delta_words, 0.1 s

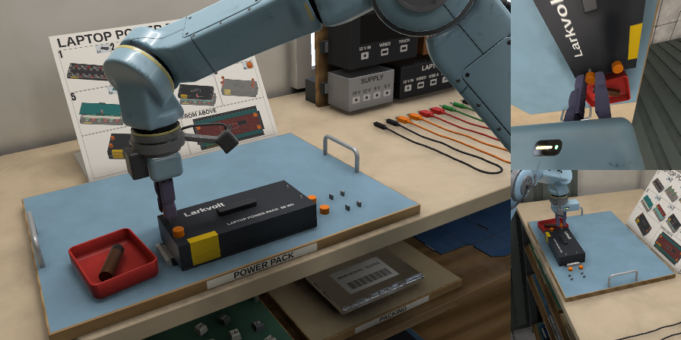R -141 331 615, 1 100 -1, 45 -1 -89, 14. Base. Camera 416, -3 42 91, 100 6 0

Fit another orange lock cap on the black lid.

R down 4 away 1 tipaway 0 close 14 B500500500
